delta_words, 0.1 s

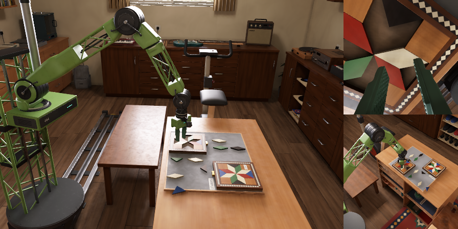R 63 786 1377, 0 100 0, -72 0 -69, 37. Base. Camera 831, 1 42 91, 100 -2 0

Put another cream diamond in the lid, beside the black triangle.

R left 7 up 6 near 48 ccw 5 open 7 B500500500
